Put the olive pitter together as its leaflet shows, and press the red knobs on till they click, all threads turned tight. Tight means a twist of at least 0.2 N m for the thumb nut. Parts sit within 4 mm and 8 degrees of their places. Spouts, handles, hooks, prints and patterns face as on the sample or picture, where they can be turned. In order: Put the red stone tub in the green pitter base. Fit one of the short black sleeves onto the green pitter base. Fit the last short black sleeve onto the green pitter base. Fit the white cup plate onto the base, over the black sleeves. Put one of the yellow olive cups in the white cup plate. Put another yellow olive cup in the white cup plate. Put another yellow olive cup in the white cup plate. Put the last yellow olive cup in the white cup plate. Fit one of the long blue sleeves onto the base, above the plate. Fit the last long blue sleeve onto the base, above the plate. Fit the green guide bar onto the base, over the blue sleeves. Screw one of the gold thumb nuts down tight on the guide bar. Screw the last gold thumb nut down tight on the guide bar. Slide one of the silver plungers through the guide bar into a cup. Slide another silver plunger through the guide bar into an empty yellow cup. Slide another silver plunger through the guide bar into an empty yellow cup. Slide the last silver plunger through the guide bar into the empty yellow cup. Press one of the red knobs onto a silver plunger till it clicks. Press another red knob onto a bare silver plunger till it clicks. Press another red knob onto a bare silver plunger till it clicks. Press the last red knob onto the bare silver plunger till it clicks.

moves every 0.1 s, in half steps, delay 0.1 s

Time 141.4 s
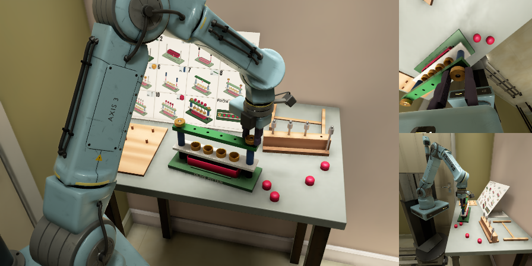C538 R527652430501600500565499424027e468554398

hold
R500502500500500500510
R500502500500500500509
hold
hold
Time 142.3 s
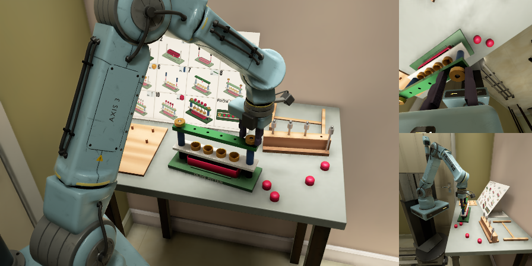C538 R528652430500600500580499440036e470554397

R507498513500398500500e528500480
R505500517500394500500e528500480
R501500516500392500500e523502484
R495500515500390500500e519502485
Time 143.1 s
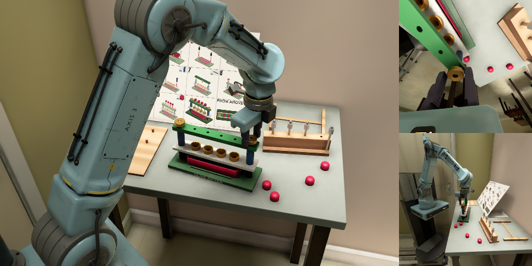C538 R528652436500600500562500578036e478554390

R484500504500388500500
R484500501500388500500
R483500499500390500500
R485500495500390500500
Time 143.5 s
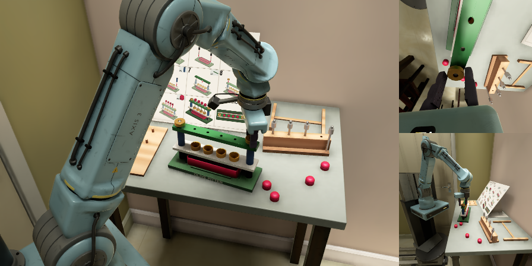C538 R524652437500600500482500598036e481554386

R486500491500390500500
R489500488500392500500
R489500485500390500500e517500468
R492500486500392500500e518502467
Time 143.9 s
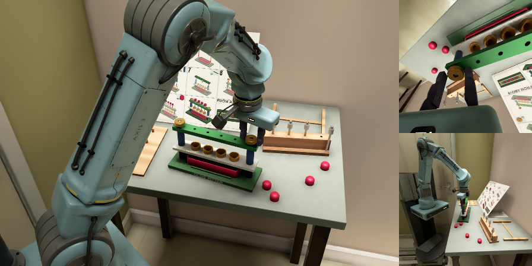C538 R521652435500600500415500552036e483553381

R496500484500390500500e520502468
R499500484500390500500
R503500483500392500500
R508502485500394500500
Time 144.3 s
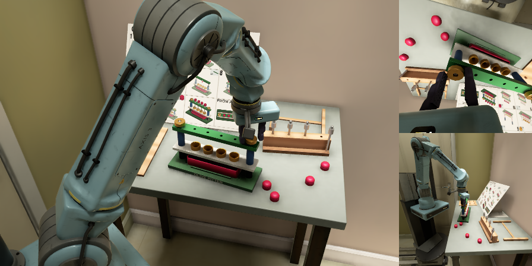C538 R521652432500600500404500472036e487554374

R509502486500394500500
R512500489500396500500
R514500492499396501500
R516500496499404501500
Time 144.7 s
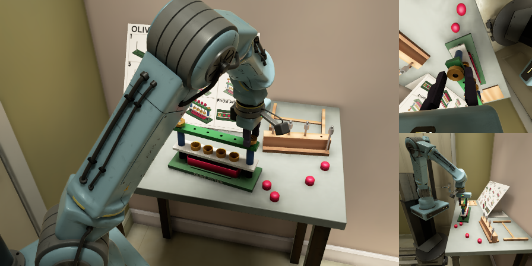C538 R523652429500600500463500407036e494556366

R511500503501418501464
R507500504501446501500
R504500502500478500500
hold
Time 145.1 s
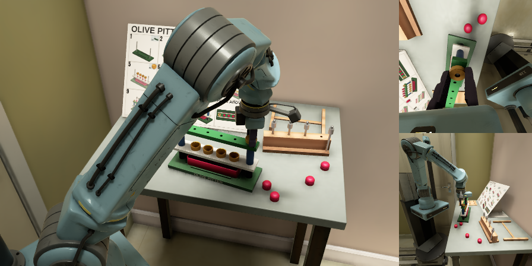C538 R525652429500600500504500400027e498559364

hold
hold
hold
R499502499500520500500
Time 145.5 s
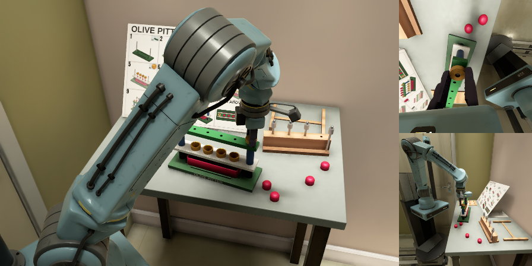C538 R525652429500600500505500400027e498559364

R494502500500550500500e493494507
R491502503500576500500
R490502504500594500500
R488504505500602500500
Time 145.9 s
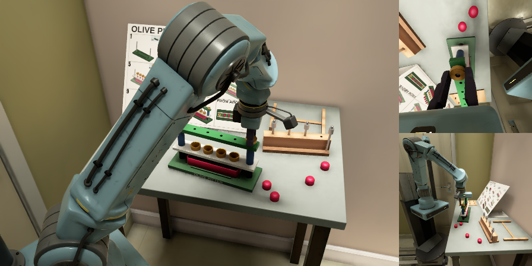C538 R524652430500600500463500407027e496557366

R491504508500604500500
R493504510500604500500
R494504511499606499500
R495504513499608499500
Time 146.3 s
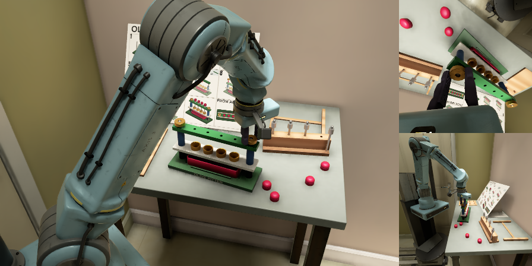C538 R522652432500600500407500462027e490554372

R498502513500608500500
R501502513500610500500
R504502513500610500500e489502524
R507502513500612500500
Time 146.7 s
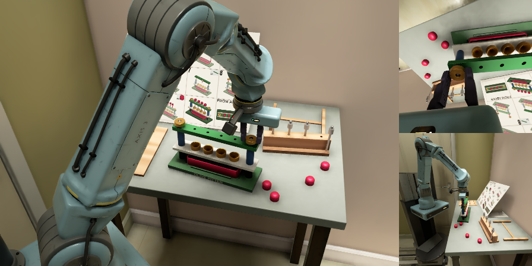C538 R522652434500600500410500543027e485553378

R510502510500610500500
R511502509500610500500
R511502506500610500500
R511502503500610500500
